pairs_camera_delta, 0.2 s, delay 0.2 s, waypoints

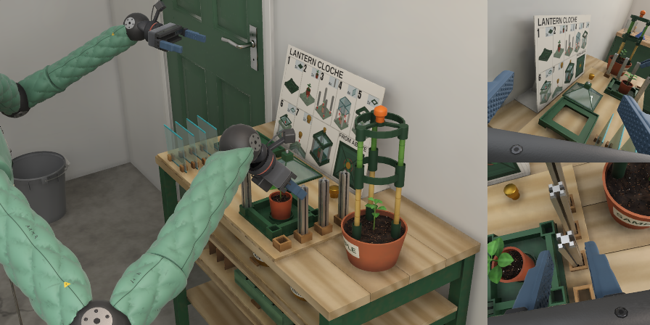R 118 62 1615, 60 48 64, 51 38 -77, 34. L -161 -359 2136, 84 33 -43, -54 39 -75, 110. Base. Camera 970, -4 -88 -47

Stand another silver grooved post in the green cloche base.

R: position x=+23 y=+19 z=+26 rotation rx=-0.2 ry=+0.1 rz=-0.4 grip=-1 | L: position x=+0 y=+0 z=+1 rotation rx=+0.0 ry=-0.3 rz=-0.2 | base forward=+0 left=+0 turn_left=+0.0
